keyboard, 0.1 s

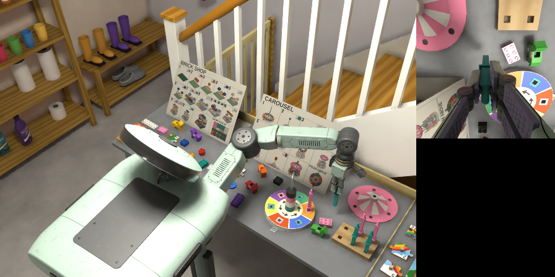R 415 1286 1100, 0 100 0, -65 0 -76, 11. Base. Camera 1448, -4 67 74, 100 6 0

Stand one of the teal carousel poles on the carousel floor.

> a18 r2 w15 x11
